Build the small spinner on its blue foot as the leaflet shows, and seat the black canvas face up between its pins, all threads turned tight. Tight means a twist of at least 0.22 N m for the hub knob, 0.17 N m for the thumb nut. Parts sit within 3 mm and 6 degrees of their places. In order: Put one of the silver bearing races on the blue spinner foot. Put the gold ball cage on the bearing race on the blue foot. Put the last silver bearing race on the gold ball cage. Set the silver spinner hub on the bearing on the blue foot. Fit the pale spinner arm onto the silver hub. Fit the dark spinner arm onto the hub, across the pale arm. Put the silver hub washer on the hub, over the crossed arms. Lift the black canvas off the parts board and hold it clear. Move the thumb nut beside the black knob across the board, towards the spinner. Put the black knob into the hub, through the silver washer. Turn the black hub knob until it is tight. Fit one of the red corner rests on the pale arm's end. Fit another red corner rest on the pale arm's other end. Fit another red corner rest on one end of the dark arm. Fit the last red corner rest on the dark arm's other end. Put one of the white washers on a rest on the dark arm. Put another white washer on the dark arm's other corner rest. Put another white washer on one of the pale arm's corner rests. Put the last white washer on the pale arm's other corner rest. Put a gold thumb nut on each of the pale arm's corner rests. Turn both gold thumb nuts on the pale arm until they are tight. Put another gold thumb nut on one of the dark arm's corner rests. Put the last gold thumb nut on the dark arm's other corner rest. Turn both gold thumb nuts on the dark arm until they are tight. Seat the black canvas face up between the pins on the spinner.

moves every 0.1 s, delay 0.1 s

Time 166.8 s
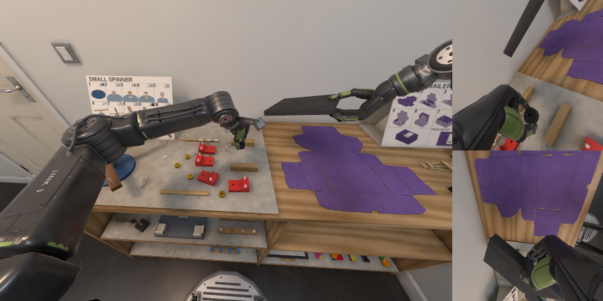C544 R584558365424526560520597484013t513531624i517559625m503558625r487556619l473560609e622550271 L510594359501600501453501412016t515474624i515433626m507455562r490457556l478459551e424554313 E503544

R444514510501481500500 L445478484499477501500
R447520509501480500500 L445480484499478501500
R453530508500480500500 L445482484499479500500
R458538508500480500500 L443486484500480500500e465493479
R466542507501483500500 L445492485500484501500e466495477
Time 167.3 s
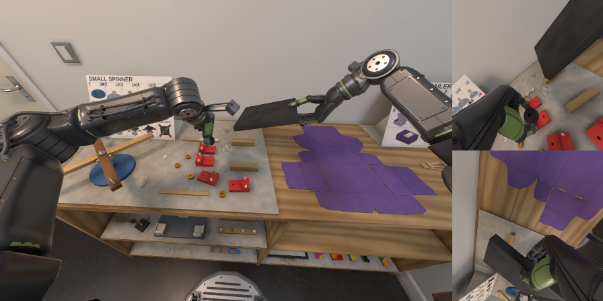C544 R556569370408526530525597492013t513531624i517559625m503558625r487556619l473560609e610554286 L481582351501600501494501400016t515474624i515433626m507455562r490457556l478459551e405548305 E503544

R473542505501487501500 L450497486499488501500e468499476
R482536502500493501500 L460502488499493500500e472503477
R490527500500497500500 L472505491499497501500
R496513499 L486503494
hold
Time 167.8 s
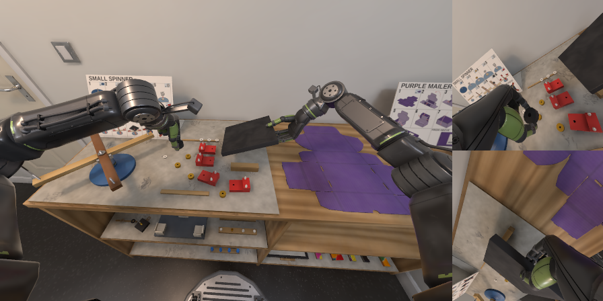C544 R543589372404526511526597497013t513531624i517559625m503558625r487556619l473560609e602563293 L457582344501600501513501401016t515474624i515433626m507455562r490457556l478459551e389548292 E503544

L500499499
hold
hold
R500498499
L501499499
hold
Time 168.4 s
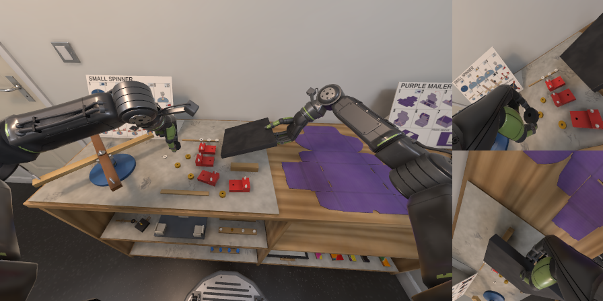C544 R542591372404526511526597497013t513531624i517559625m503558625r487556619l473560609e601563293 L456582344500600500513500401016t515474624i515433626m507455562r490457556l478459551e388548291 E503544

hold
hold
R500512499 L500499499
R500526499e499509500
R500531499
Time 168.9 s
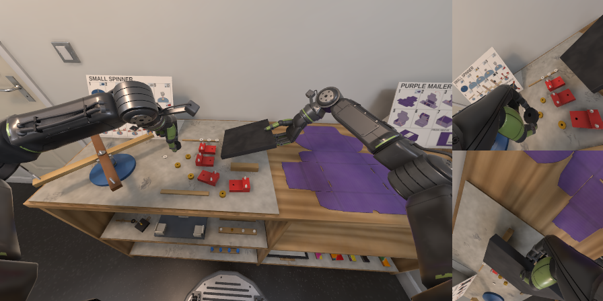C544 R542595372404526511526596497013t513531624i517559625m503558625r487556619l473560609e601564293 L456582344500600500513500401016t515474624i515433626m507455562r490457556l478459551e389548292 E503544

R500528499
R500527498
R500524499
R500521499
R500518499i503478490m501492496r501495498l502499500
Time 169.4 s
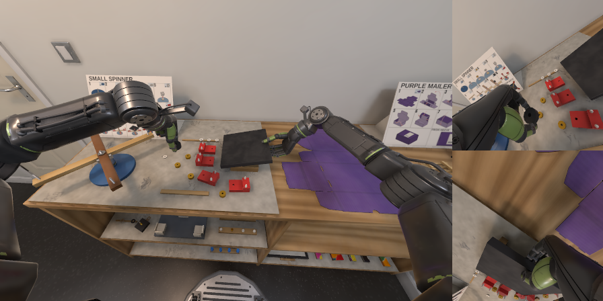C544 R542610372404526511525597498013t510531624i517558625m503559625r486559621l473560609e601571292 L456582344500600500513500401016t515474624i515433626m507455562r490457556l478459551e389548292 E503544

R500515498
R499511499t506535485i502479491
R499505499i500481492l500498499
hold
hold
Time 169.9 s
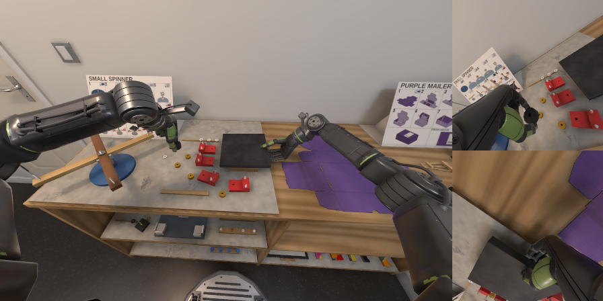C544 R542615372404525511525597498013t511532624i522559626m503560626r487561621l474563609e600574292 L456582344500600500513500401016t515474624i515433626m507455562r490457556l478459551e388548292 E503544

Rt503518494i498490496m501495498r500496499l500498500
Rt499500500i499500500m500500501r500500501l500500501 Lt500486496
Rt500498500i499502500m500502500r500502500l500502500
Rt500496500i499504500m500504500r500504499l500503500
Rt501491500i500510500m500509499r500511500l500506500
Rt502492500i499510499m500509499r501510500l499509500
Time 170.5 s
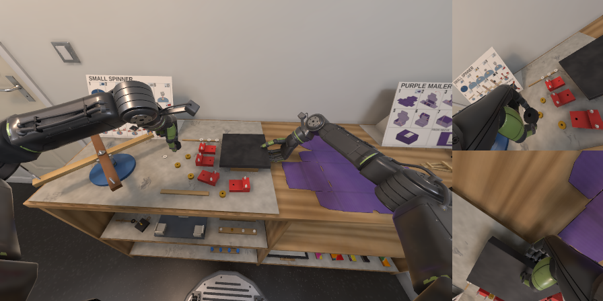C544 R542616372404526511526597498020t511528624i522563626m503563626r486564621l474566610e600574292 L456582344500600500513500401016t515474624i515433626m507455562r490457556l478459551e389548292 E503544

Rt503496500i500506499m501506499r501505500l499504500
Rt502500500l498503499
Rr500499500
Rt501501500
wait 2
R501499499i500499501
R503499499
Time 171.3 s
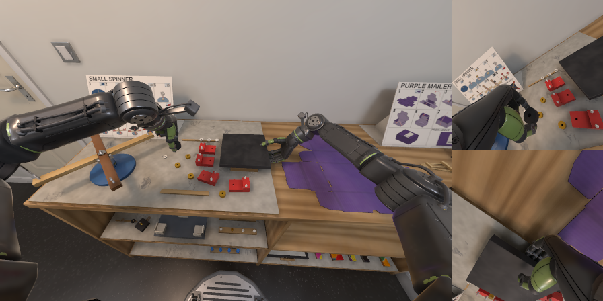C544 R542616372404526511526597497033t515523624i521571625m504570625r487571621l472573609e600574292 L456582344500600500513500401016t515474624i515433626m507455562r490457556l478459551e389548292 E503544

R507499498
R513499498m500502501
R519499497m500501501
R523499497m500499500
R519485497
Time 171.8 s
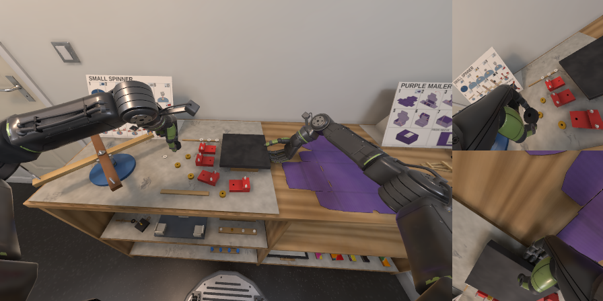C544 R548616371404526511526597497033t515523624i521570626m504572626r487571621l472573609e602574291 L456582344500600500513500401016t515474624i515433626m507455562r490457556l478459551e389548292 E503544

R509461498e506482501
R502450499e505474503
R499457498e502480503
R499472499
R500487499
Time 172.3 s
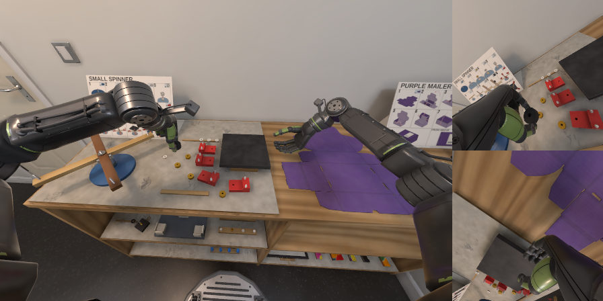C544 R553599371404526511526597498032t515523624i521570626m504570625r487571621l472573609e605566290 L456582344500600500513500401016t515474624i515433626m507455562r490457556l478459551e389548292 E503544

hold
hold
hold
R499499499 B500502500
B499506498
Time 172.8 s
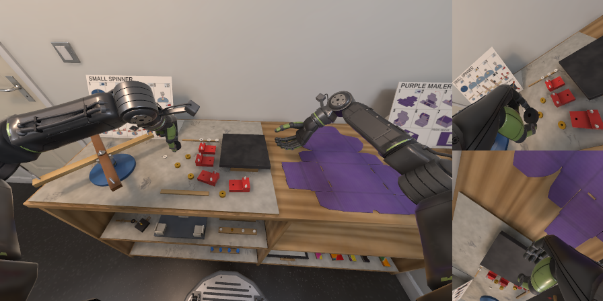C544 R553596371404526511526597497032t515523624i521570626m504570625r487571621l472573609e605564290 L456582344500600500513500401016t515474624i515433626m507455562r490457556l478459551e389548292 E503544

B498513496
B497521494
B497528493
B496534491
B495541489
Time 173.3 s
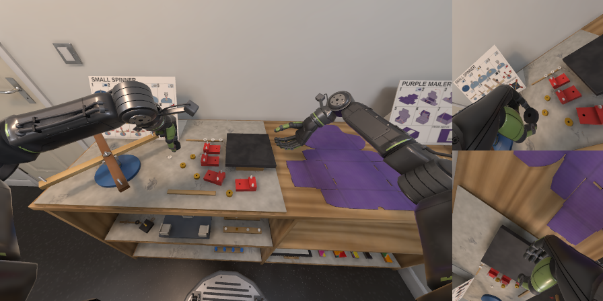C544 R552596371404526511526597498032t515523624i521570626m504570625r487571621l472573609e606565291 L455582344500600501513501401016t515474624i515433626m507455562r490457556l478459551e389548291 E503544

B495546488
B494551486
R499499499 B494555485
B493559484
B493562484
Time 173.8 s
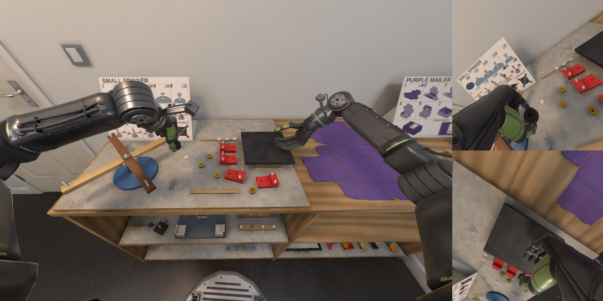C544 R552596371404526511526597498032t515523624i521570626m504570625r487571621l472573609e607565291 L456582344500600500513500401016t515474624i515433626m507455562r490457556l478459551e391548291 E503544

B493564483
B493567482
B493568481
B493568482
B492567482
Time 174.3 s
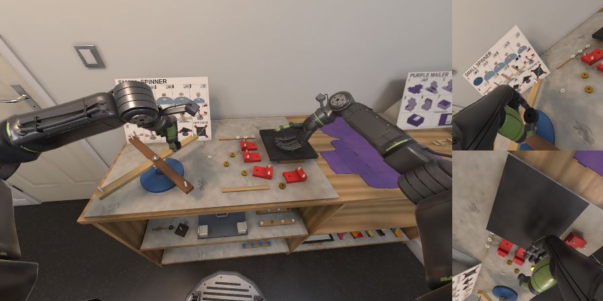C543 R553596371404526511526597497032t515523624i521570626m504570625r487571621l472573609e608565292 L456582344500600500513500401016t515474624i515433626m507455562r490457556l478459551e392548291 E503544

B492565483
B493564483
B493561483
B494558484
B494554486
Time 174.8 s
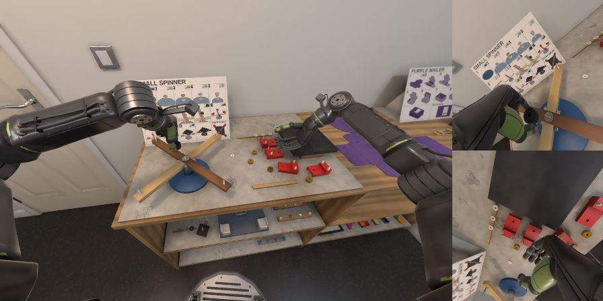C544 R553596371404526511526597497032t515523624i521570626m504570625r487571621l472573609e608565292 L456582344500600500513500401016t515474624i515433626m507455562r490457556l478459551e392548292 E503544

B494549487
B495543488
B496537490
B496531492
B497524493
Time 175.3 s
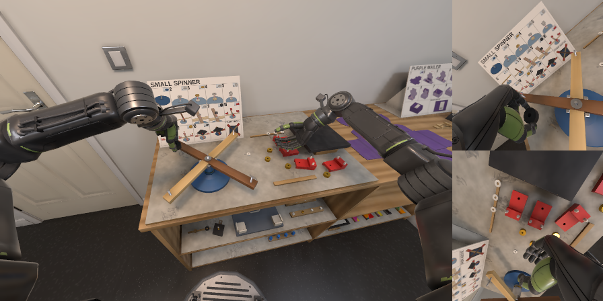C544 R553596371404526511526597498032t515523624i521570626m504570625r487571621l472573609e607565291 L456582344500600500513500401016t515474624i515433626m507455562r490457556l478459551e391548292 E503544

B498518495
B499511497
hold
hold
B500500500
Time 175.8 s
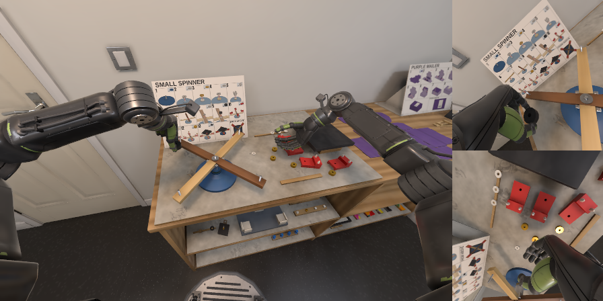C544 R553596371404526511526597497032t515523624i521570626m504570625r487571621l472573609e606565290 L456582344500600500513500401016t515474624i515433626m507455562r490457556l478459551e389548292 E503544

Rt500499501i499503500m500499499
Rt500491502i498512502m500489492r500493497l501498500
Rt500479502i496524501m501476475r501478484l503484495
Rt500471499i495527499m502475463r503469463l506470480
Rt501474497i496523496m502488464r502479456l506469459
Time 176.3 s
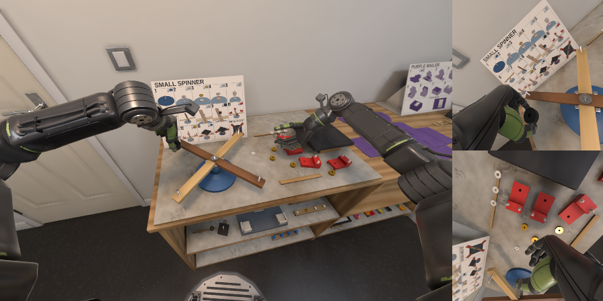C544 R553596371404526511526597497046t515508626i518588628m505551608r488555611l475562606e605565290 L456582344500600500513500401016t515474624i515433626m507455562r490457556l478459551e389548292 E503544

Rm501499477r502492466l503483461 Lt501485497
Rm500500488r500500482l500497474
Rt500498499m500499494l500501490
Rt500501500i500499500r500500496
R497497493500495497500t500509502i500489502l501500498
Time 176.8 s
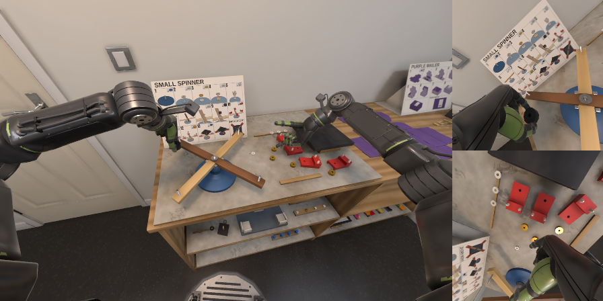C544 R553596371404526511526597497072t516488623i515606624m506544575r490540568l479539561e605565290 L456582344500600500513500401016t515474624i515433626m507455562r490457556l478459551e389548292 E503544

R493494485500487491500t500510501i500490501
R488492479501479486500i499492501l500500499
R486491476502473482500t499505500i499495500
R485491476504470481500t499501500i500498500
R484491477506469481500t500511501i501488501m500500499r500501499l500500499
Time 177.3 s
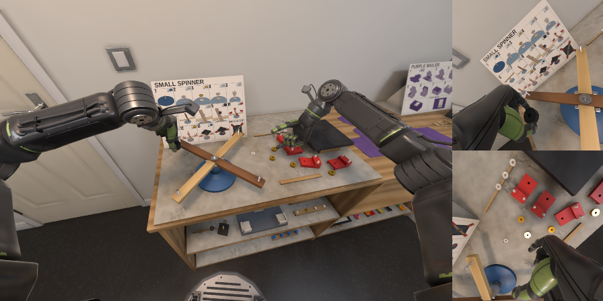C544 R548593361414547479545588512054t515499624i515593625m506544574r490540566l479539560e601559294 L456582344500600500513500401016t515474624i515433626m507455562r490457556l478459551e389548292 E503544

R485492478508470482500t500503500i500498500m500500501r500501500l501500500
R485492478511470482500t500512500i500489500m500500498r500500499l500500499e493483504
R485493478513470484500t500497499i500505499m500500501r500500501l500500501e497484501
R485493478514470486500t500497500
R484493478515469488500i500507500m500500501
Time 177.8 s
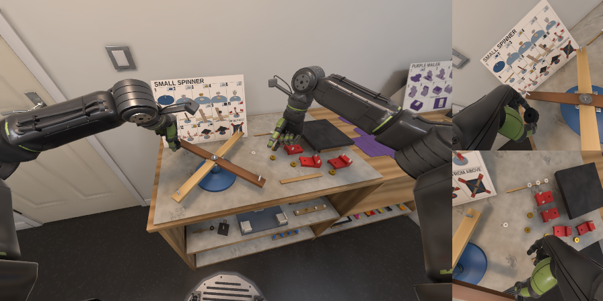C544 R541590348456577453552564557044t515506624i515587625m506544574r490540566l479539560e597550297 L456581344500600500513500401016t515474624i515433626m507455562r490457556l478459551e389547292 E503544

R484495478516470490500
R484495477518470492500
R484495475519470494500
R483496474519470497500 L510499499500494500500
R482497473520470499500e513499490 L525499500501485500500
